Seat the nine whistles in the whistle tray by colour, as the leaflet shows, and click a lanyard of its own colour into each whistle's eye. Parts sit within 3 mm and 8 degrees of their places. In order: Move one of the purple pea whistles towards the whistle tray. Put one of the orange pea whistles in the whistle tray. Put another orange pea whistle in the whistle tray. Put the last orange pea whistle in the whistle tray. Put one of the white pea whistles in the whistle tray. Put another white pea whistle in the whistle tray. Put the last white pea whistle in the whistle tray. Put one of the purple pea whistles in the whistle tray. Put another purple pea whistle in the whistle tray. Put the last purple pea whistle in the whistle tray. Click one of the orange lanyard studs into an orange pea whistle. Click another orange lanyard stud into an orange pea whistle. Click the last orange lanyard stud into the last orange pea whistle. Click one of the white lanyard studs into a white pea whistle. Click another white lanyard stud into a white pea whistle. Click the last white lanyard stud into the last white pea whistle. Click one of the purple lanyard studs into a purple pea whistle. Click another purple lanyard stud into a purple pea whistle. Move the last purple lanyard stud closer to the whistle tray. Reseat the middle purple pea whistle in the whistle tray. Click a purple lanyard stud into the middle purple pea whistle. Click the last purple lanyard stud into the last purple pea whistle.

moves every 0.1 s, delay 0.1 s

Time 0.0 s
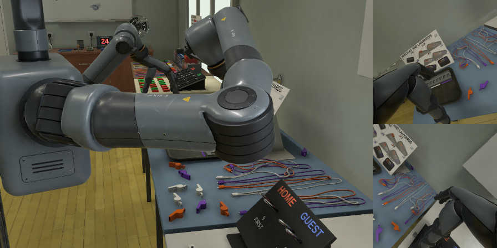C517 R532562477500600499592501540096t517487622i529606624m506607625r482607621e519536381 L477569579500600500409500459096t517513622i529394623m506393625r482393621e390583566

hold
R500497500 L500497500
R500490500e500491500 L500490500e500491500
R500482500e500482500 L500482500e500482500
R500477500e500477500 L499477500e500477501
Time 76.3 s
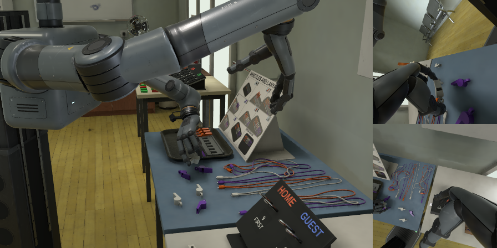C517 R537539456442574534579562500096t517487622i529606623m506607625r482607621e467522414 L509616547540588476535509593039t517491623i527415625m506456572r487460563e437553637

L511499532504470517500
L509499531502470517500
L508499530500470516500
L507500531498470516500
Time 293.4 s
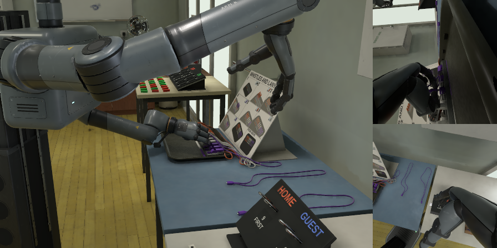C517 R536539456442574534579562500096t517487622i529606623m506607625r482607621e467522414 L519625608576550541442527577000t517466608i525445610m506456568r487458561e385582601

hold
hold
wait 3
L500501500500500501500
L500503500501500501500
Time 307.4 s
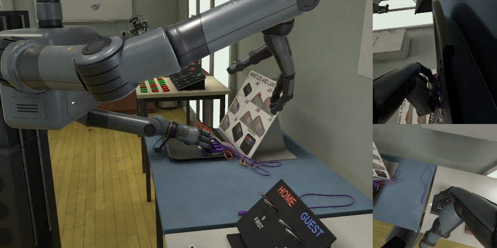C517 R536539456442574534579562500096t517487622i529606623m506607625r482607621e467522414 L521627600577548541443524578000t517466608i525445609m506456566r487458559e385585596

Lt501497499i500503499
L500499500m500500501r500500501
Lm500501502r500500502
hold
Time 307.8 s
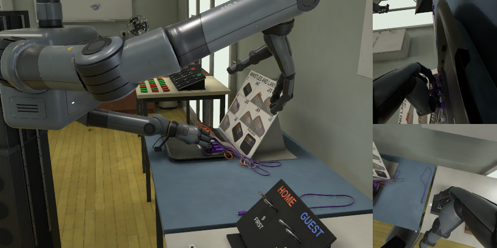C517 R536539456442574534579562500096t517487622i529606623m506607625r482607621e467522414 L521626600577548541443524578000t517466608i525445609m506456566r487458559e385584596

hold
L500498500
L500496500
L500494500
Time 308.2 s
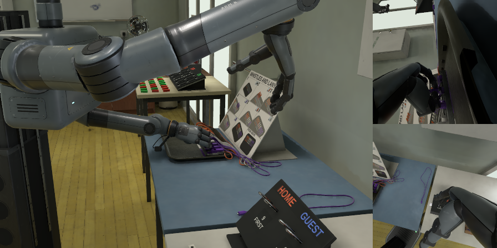C517 R536539456442574534579562500096t517487622i529606623m506607625r482607621e467522414 L521626600577548541443524578000t517466608i525445609m506456568r487458560e385584596

L500493500
L500495500
L500497500
hold
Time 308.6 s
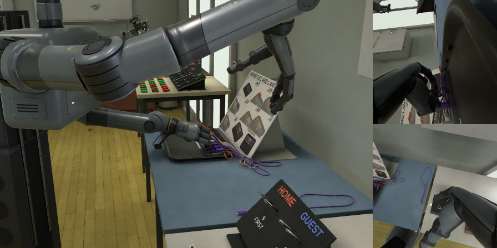C517 R536539456442574534579562500096t517487622i529606623m506607625r482607621e467522414 L521623600577548541443524578000t517466608i525445609m506456568r487458560e384584596

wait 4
L500501500
L500502500501500501500
L501505500
L501507500502500501500
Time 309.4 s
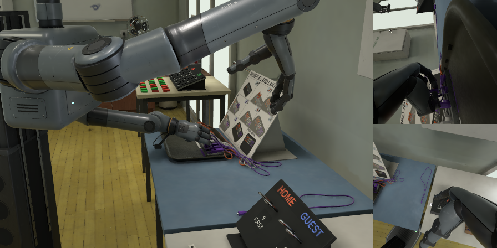C517 R536539456442574534579562500096t517487622i529606623m506607625r482607621e467522414 L521624600577548542443523579000t517466608i525445609m506456568r487458560e384584596

L500506499
L500505500
L500504500
L500504500
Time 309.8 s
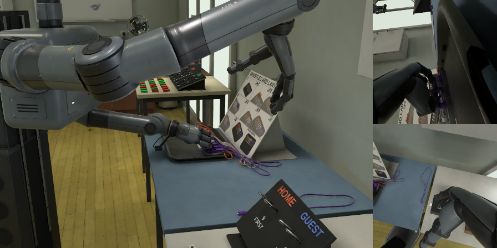C517 R537539456442574534579562500096t517487622i529606623m506607625r482607621e467522414 L521626600577548543443521579000t517466608i525445609m506456568r487458560e385585595

L500504500
L500504500
L500505500i500503498
L500506501t501496499i500504498
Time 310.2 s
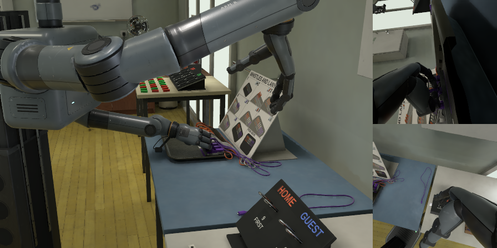C517 R536539456442574534579562500096t517487622i529606623m506607625r482607621e467522414 L521627600577548543443522579000t517466608i525445609m506456568r487458560e386585595

L499504500t501495498i500504497m500499499r500500499
L498502499i500505497m500499498r500500498
Lm500500497r500499497
L500500501t502495498m500500497
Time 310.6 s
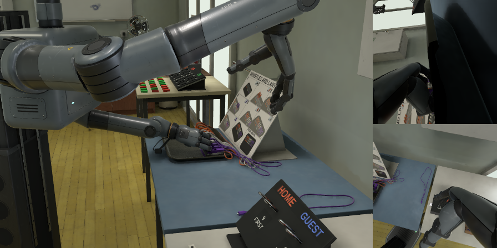C517 R536539456442574534579562500096t517487622i529606623m506607625r482607621e467522414 L521629600577548543443522579000t517466607i525445609m506456567r487458560e385585595

L500498501500500501500r500499498
L500495500500500502500t502496498
Lt502498499i500503498
L499498500t501498499m500500502r500501502
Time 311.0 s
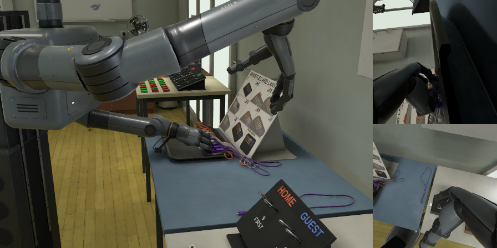C517 R537539456442574534579562500096t517487622i529606623m506607625r482607621e467522414 L521628600576549542442521579000t517466607i525445609m506456564r486457557e385585595

Lm500500503r500501503
Lm500500503r500501503
Lm500500502
hold
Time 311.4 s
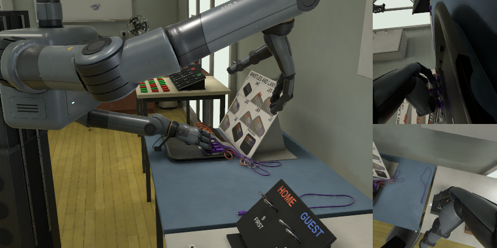C517 R536539456442574534579562500096t517487622i529606623m506607625r482607621e467522414 L520627600576550543442521579000t517466607i525445609m506456566r487458559e385585595

hold
L500498500
L501497500
L501495500500500499500
L500493500
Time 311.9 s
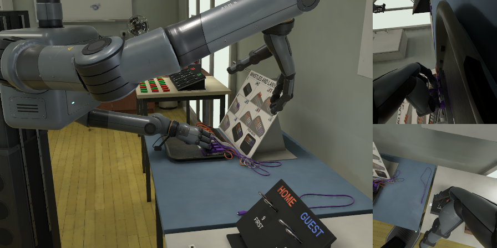C517 R536539456442574534579562500096t517487622i529606623m506607625r482607621e467522414 L520627600576550543442521579000t517466607i525445609m506456567r487458560e385585595

L499494500500500499500
L500497500
hold
L500499500
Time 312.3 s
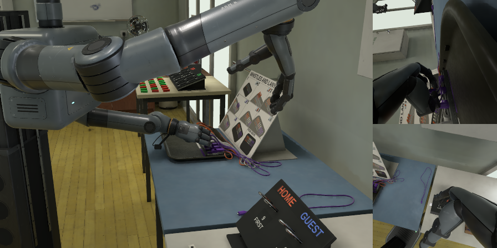C517 R536539456442574534579562500096t517487622i529606623m506607625r482607621e467522414 L521625600576549542442521579000t517466607i525445609m506456567r487458560e385585595

hold
hold
L500500500
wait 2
L503496501
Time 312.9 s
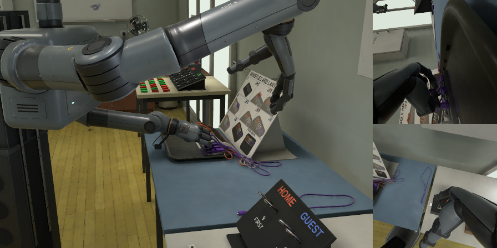C517 R536539456442574534579562500096t517487622i529606623m506607625r482607621e467522414 L521624600576549542442521579000t517466607i525445609m506456567r487458560e385585595

L506490502
L514481502500500502500e511506501
L522473502498501504500e520510505
L534464498496503509500m500500501r500501501
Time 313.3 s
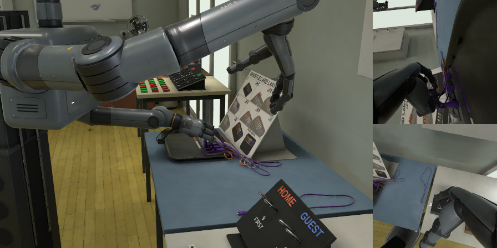C517 R536539456442574534579562500096t517487622i529606623m506607625r482607621e467522414 L525618601576550542442521579000t517466607i525445609m506456567r487458560e387586596

L543457494494504515500
L545452489491504520500
L542451483489504524500t501497499i500504498e585494535
L536451474488504527500i500503498
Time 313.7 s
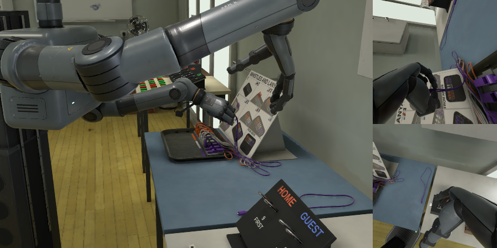C517 R537539456442574534579561500096t517487622i529606623m506607625r482607621e467522414 L543600597563571531442516580000t517466607i525445609m506456568r487459561e410590607

L528456464488504529500m500500499r500499499
L513471453488503529500t501496499i500504498
L497488447488502528500m500500498r500499498
L483509450487502528500t501495498i499505497m500500497r500499498
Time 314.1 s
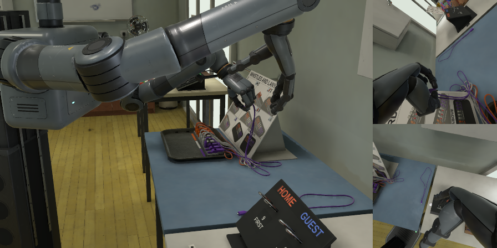C517 R537539456442574534579562500096t517487622i529606623m506607625r482607621e467522414 L552586582533593515441508581000t517466607i525445609m506456568r487458560e447582614

L474527458487501528500r500499497
L471542472488500526500m500500498e497514484
L470552484488500525500m500499498e488517486
L470557491489500524500t502496499i500504498e483516489
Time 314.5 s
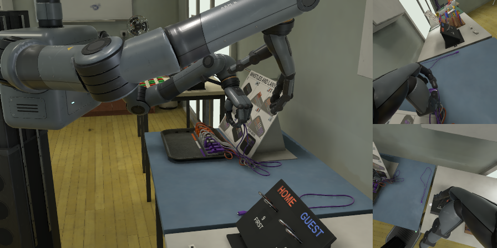C517 R536539456442574534579562500096t517487622i529606623m506607625r482607621e467522414 L541596563493600496441498581000t517466607i525445609m506456565r486457557e455584608

L472556495490499521500m500500501r500500501
L476554496492499516500t501497499i500503498
L481551497495499511500t501498499m500501502r500501502
L489539498m500500502
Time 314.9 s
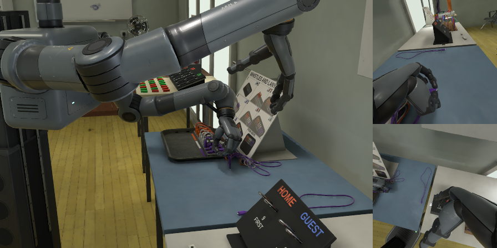C517 R537539456442574534579562500096t517487622i529606623m506607625r482607621e467522414 L527623559460590481442492581000t517466608i525445609m506455565r486457558e448590604

L496526499499500501500t501497499i500504498
L498516500500500500500i500503498
L499509500t501498499r500500501
Lm500501501
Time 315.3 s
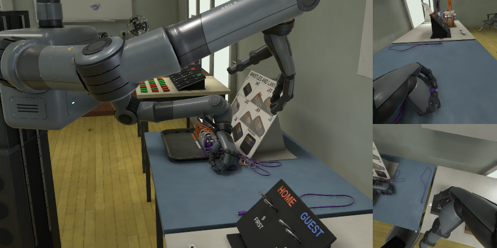C517 R537539456442574534579562500096t517487622i529606623m506607625r482607621e467522414 L524634558458588480442491581000t517466608i525445609m506455567r487458559e445591602

Lt500497499
L500500500r500500501
hold
hold
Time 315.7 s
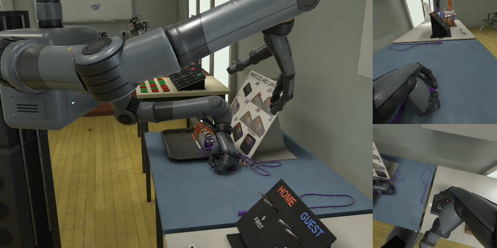C517 R536539456442574534579562500096t517487622i529606623m506607625r482607621e467522414 L524634558458589480442491581000t517466607i525445609m506456567r487458560e445592602

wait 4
Lm500500501r500500501
Lt501500499i500500499m500500503r500501502
Lt501504501i501494500m500500505r500501505
Lt501506501i501491500m500500506r500501505
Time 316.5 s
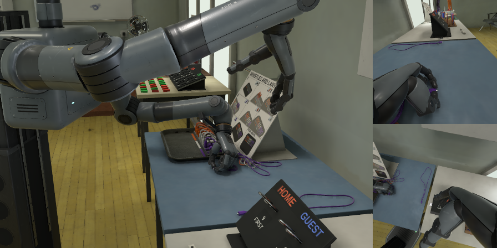C517 R536539456442574534579562500096t517487622i529606623m506607625r482607621e467522414 L524634558458589480442491581000t517466607i525445609m506456568r487459561e445592602

Lt500506500i501491500m500500505r500500505
Lr500500504
L500496500
L500490500t500501500r500500502
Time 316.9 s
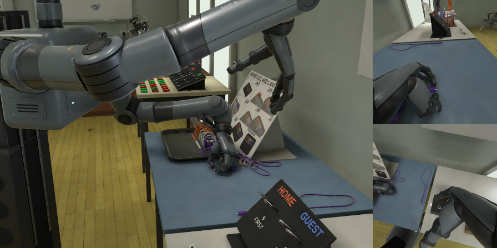C517 R536539456442574534579562500096t517487622i529606623m506607625r482607621e467522414 L524634558458589480442491581009t517471608i526436609m506457574r487460566e445592602

L500482501r500501500
L499476502r500500499
L495479507
L491487511
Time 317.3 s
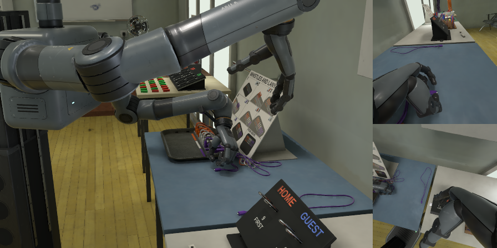C517 R537539456442574534579562500096t517487622i529606623m506607625r482607621e467522414 L524627559458589480442491581011t517473607i526435609m506456575r487460568e445591604

L493497509
L496504505
L499505502
hold
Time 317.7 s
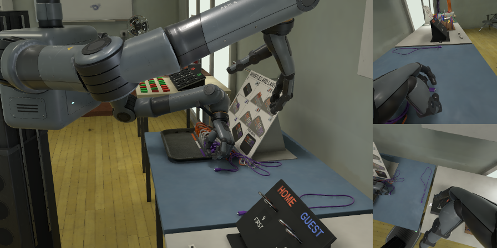C517 R536539456442574534579562500096t517487622i529606623m506607625r482607621e467522414 L522625562458589480442491581011t517473607i526435609m506456575r487460567e442590606

hold
hold
hold
L503502498500502500500
L506505495500505500500
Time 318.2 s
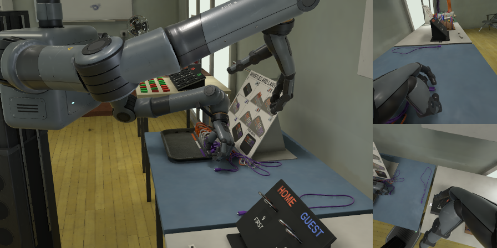C517 R536539456442574534579562500096t517487622i529606623m506607625r482607621e467522414 L522625562458589480442491581011t517473607i526435609m506456575r487460567e442590606

L511510491500512500500
L514515489500517499500
L512517492500513499500
L506517495500507500500
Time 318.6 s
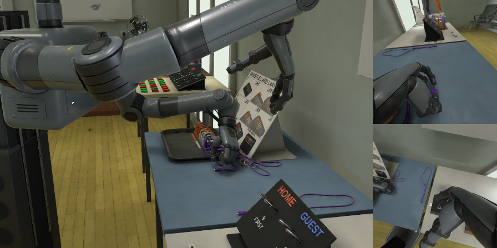C517 R536539456442574534579561500096t517487622i529606623m506607625r482607621e467522414 L526630559456589487456492589011t517473607i526435609m506456575r487460567e452589603

L501512498
L500507500
hold
hold
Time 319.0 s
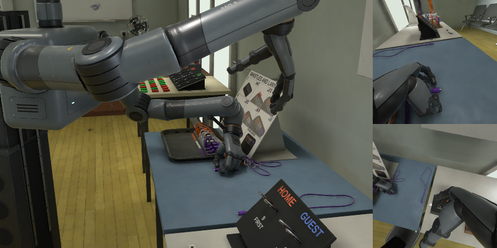C517 R536539456442574534579562500096t517487622i529606623m506607625r482607621e467522414 L527635558455589489462492592011t517473607i526435609m506456575r487460567e455588601

hold
hold
L499501501t500499500i500501500
L499500501t500495500i500505500
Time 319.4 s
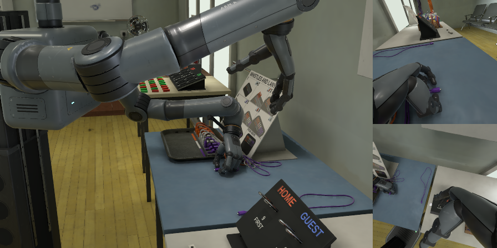C517 R536539456442574534579562500096t517487622i529606623m506607625r482607621e467522414 L527635558456589489462492592011t517473607i526435609m506456575r487460567e455588601

hold
L500500500i500505500
Li500505500
Li500505500
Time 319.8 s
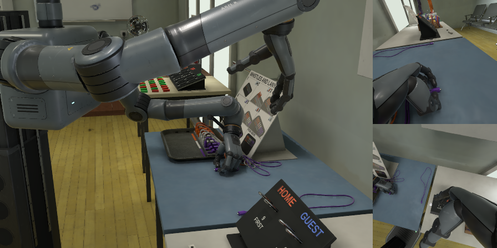C517 R536539456442574534579562500096t517487622i529606623m506607625r482607621e467522414 L527635558455589489462492592003t517468607i525440609m506456575r487460567e455588601

Lt500499500i500505500
Lt500497500i500505500
L500500500t500496500i500505500
L500496500t500499500i500502499
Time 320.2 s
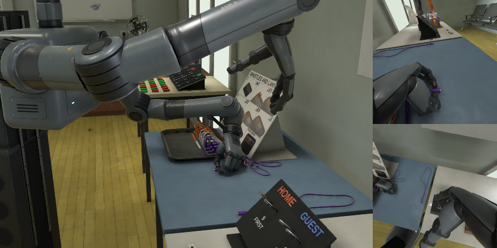C517 R536539456442574534579562500096t517487622i529606623m506607625r482607621e467522414 L527635558455589489462492592000t517467608i525445609m506456575r487460567e455588601

L500489501t501496498i500505497m500500498r500500498
L501478501t501495498m500500497r500500497
L502466501500500499500
L505451501501500495500m500500497r500500497
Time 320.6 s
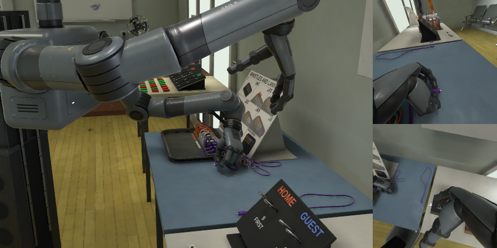C517 R537539456442574534579562500096t517487622i529606623m506607625r482607621e467522414 L528628558455589489461492592000t517467608i525445610m506456573r487460565e455588602

L506441501502499491500t501496499i500504498m500500497r500500497e504493507
L507436501503499487500t501496498m500500497e503493508
L508435502504499483500t501495498i500505497m500500497r500500497e504491510
L508437504504498480500m500500497e504490510
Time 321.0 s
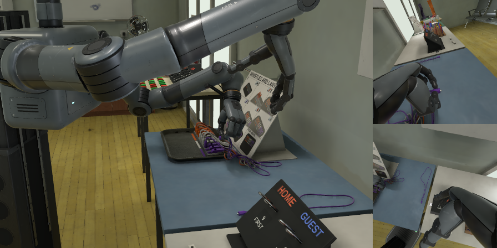C517 R537539456442574534579562500096t517487622i529606623m506607625r482607621e467522414 L532602559471595492459495591000t517467608i525445610m506456569r487460562e457584606

L510439509505497477500m500500497r500499498e504489510
L515446519506497476500r500499498
L520456532506496476500m500499498
L523477544506496475500
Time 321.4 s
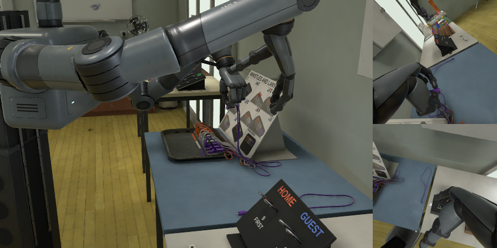C517 R536539456442574534579562500096t517487622i529606623m506607625r482607621e467522414 L537579564501600499455501589000t517467608i525445610m506456566r487459559e458580610

L523499551507495475500
L516518554507494474500
L506532550507494474500
L492545541508493474500e429530482
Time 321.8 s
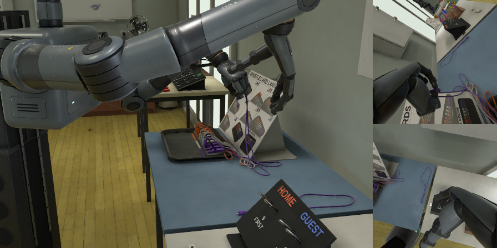C517 R537539456442574534579562500096t517487622i529606623m506607625r482607621e467522414 L548578588542590512450512586000t517466608i525445610m506455565r487459558e447582615

L479553529509492475500e420529469
L469557519509492476500e415521459
L464556511508492478500
L460555505507492481500
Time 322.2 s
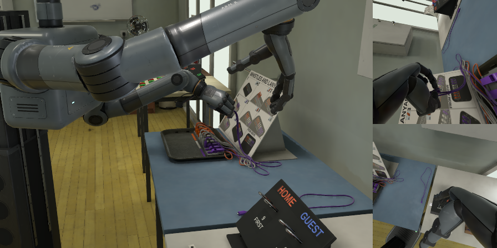C517 R537539456442574534579562500096t517487622i529606623m506607625r482607621e467522414 L541597600566570526447519583000t517466608i525446609m506455565r487459558e414593603

L461551501506493485500
L467544499504495489500
L477534497503497493500
L487522498
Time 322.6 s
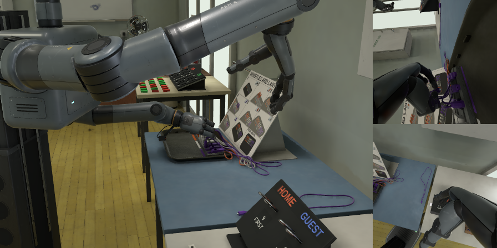C517 R536539456442574534579562500096t517487622i529606623m506607625r482607621e467522414 L523619601578549540444524579000t517466608i525446609m506455565r487459558e388588591

L494511499500500499500
L498504499
Lt500496498i500503498r500499500
Lt500497499i500503499m500501502r500500501
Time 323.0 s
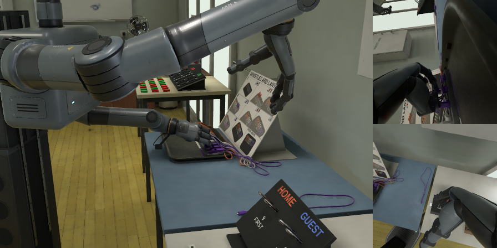C517 R537539456442574534579562500096t517487622i529606623m506607625r482607621e467522414 L521624601578547540444525579000t517466608i525446609m506455565r487459558e384585593

L500500500r500500502
Lm500501503
Lm500500502
hold
hold
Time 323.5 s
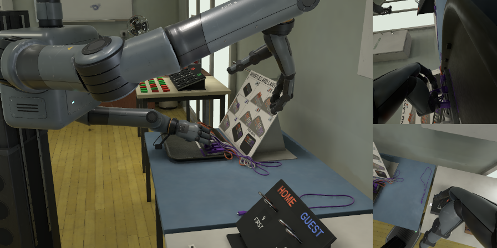C517 R536539456442574534579562500096t517487622i529606623m506607625r482607621e467522414 L521624600578547540444525579000t517466608i525446610m506456568r487458560e384585593

L499500499503500500500
L498501498506501501500
L498503497510503502500
L498504497513504502500
